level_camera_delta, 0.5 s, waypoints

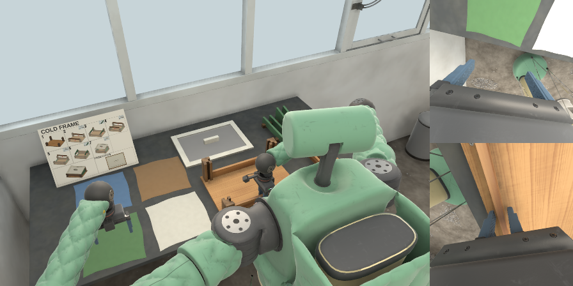R 193 1193 1057, 1 100 0, -39 0 92, 27. L -384 1003 721, 1 100 0, 92 0 39, 110. Base. Camera 1235, -2 63 77, 100 3 0

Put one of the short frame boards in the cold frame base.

R500385505500502500500 L500500500 B500500500
